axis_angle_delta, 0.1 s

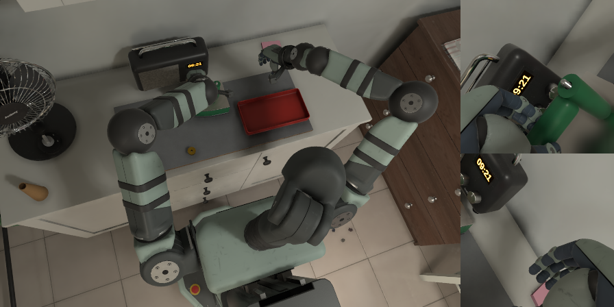R 536 -224 178, 1 -1 -100, 98 22 0, 40, tips 13 13 104, 18 66 105, 3 66 105, -10 67 102. L 547 -6 117, -1 -1 -100, -99 11 0, 19, tips 13 -25 104, 17 -56 105, 3 -56 105, -11 -55 103. Base. Camera 42 139 1016, 28 -18 -94, -30 -95 10

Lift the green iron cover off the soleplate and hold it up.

right position: 0.0 0.0 0.0; gripper: 4.0; thumb: 0.0 0.0 0.0; index: 0.0 0.0 0.0; middle: 0.0 0.0 0.0; ring: 0.0 0.0 0.0
left position: 0.0 0.0 0.0; gripper: 0.2; thumb: 0.6 -4.3 -2.7; index: -0.1 2.9 -1.4; middle: 0.1 1.5 -0.7; ring: 0.1 0.9 -0.3
